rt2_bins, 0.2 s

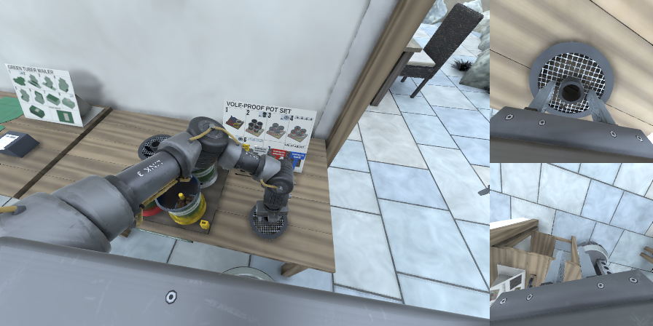R 411 -579 341, 0 0 -100, -91 -42 0, 26. L 396 -49 30, 0 0 -100, 19 -98 0, 62. Base. Camera 124 10 750, 60 9 -80, 14 -99 0

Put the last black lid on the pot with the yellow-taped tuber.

0 128 128 128 128 128 128 196 128 129 127 128 128 128 183 128 128 128
